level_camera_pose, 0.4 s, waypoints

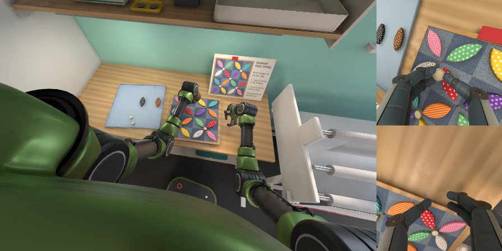R 267 799 451, 0 100 0, 37 0 -93, 29, tips 0 -24 145, 12 23 146, -12 23 147. L -13 795 596, -39 89 25, 92 34 19, 13, tips 0 15 144, 12 -15 146, -12 -14 146. Base. Camera 882, 0 89 46, 100 0 0
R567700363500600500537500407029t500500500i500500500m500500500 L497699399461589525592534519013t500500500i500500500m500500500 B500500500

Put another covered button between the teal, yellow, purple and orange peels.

R567700363500600500537500407030i500499500 L530700400493600503584504555000t500487495i500512495m500511496
